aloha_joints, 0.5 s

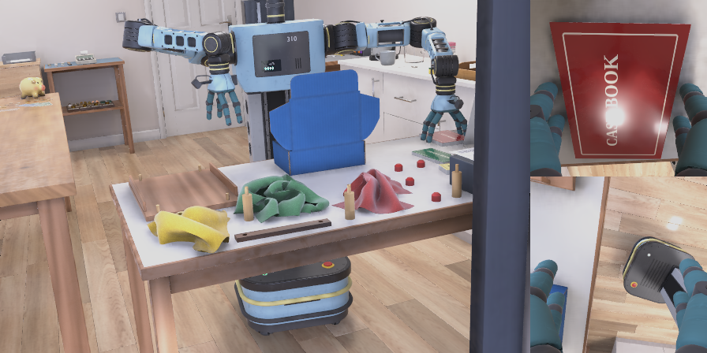R joints 127 65 -122 124 -76 83 33, 392 -243 141, 0 0 -100, -93 -36 0, 112, tips 19 -66 131, 19 66 131, -19 66 131, -19 -66 131. L joints 108 83 -124 99 -90 74 -70, 420 455 15, 0 0 -100, 8 -100 0, 112, tips 19 66 131, 19 -66 131, -19 -66 131, -19 66 131. Torso joints 590. Base. Camera 2247 -413 491, -95 14 -28, 17 98 -7
[1.880, 1.446, -2.156, 1.725, -1.572, 1.288, -1.223, 1.00, 0.019, 0.066, 0.131, 0.019, -0.066, 0.131, -0.019, -0.066, 0.131, -0.019, 0.066, 0.131, 2.222, 1.127, -2.136, 2.160, -1.328, 1.453, 0.577, 1.00, 0.019, -0.066, 0.131, 0.019, 0.066, 0.131, -0.019, 0.066, 0.131, -0.019, -0.066, 0.131, 0.590, 0.000, 0.000, 0.000]

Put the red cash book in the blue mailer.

[1.881, 1.448, -2.155, 1.726, -1.573, 1.290, -1.223, 0.77, 0.019, 0.046, 0.133, 0.019, -0.040, 0.135, -0.019, -0.039, 0.134, -0.019, 0.040, 0.135, 2.222, 1.127, -2.136, 2.161, -1.329, 1.453, 0.577, 1.00, 0.019, -0.065, 0.131, 0.019, 0.066, 0.131, -0.019, 0.066, 0.131, -0.019, -0.066, 0.131, 0.590, 0.000, 0.000, 0.000]
